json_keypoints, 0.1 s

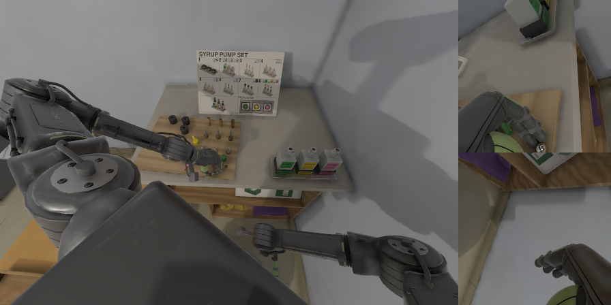R 241 -76 686, -36 -56 -75, 91 -4 -40, 96, tips 15 -12 123, 21 106 124, 4 106 125, -13 107 122, -28 104 102. L 311 307 823, -2 0 -100, -91 42 2, 14, tips 15 -32 124, 24 -60 125, 6 -61 126, -10 -41 66, -21 -39 60. Base. Head 37 53. Camera 80 47 1418, 47 36 -80, 61 -79 0
{"right": {"points": [283.5, -8.9, 776.2, 187.8, -73.8, 709.9, 293.8, -78.3, 662.9], "thumb": [14.9, -12.1, 123.0], "index": [21.1, 105.7, 124.2], "middle": [4.0, 106.4, 125.3], "ring": [-12.5, 106.7, 121.6], "little": [-28.2, 104.4, 102.2]}, "left": {"points": [313.9, 307.4, 943.1, 296.1, 314.3, 823.5, 326.6, 300.2, 822.8], "thumb": [15.2, -32.0, 124.0], "index": [23.6, -60.1, 125.5], "middle": [6.5, -61.0, 125.7], "ring": [-9.8, -40.5, 66.1], "little": [-21.4, -39.3, 59.7]}, "base": [0.0, 0.0, 0.000], "head": [0.653, 0.929]}

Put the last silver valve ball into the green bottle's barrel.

{"right": {"thumb": [14.9, -12.0, 123.1], "index": [21.1, 105.6, 124.3], "ring": [-12.6, 106.7, 121.6]}, "left": {"points": [313.6, 307.8, 942.0, 299.2, 313.2, 822.3, 322.2, 302.5, 821.8], "thumb": [15.2, -35.5, 124.6], "index": [23.6, -54.5, 125.5], "middle": [6.6, -55.8, 125.6], "ring": [-9.9, -40.3, 66.4], "little": [-21.6, -39.3, 59.2]}, "base": [-0.1, 0.1, 0.000]}
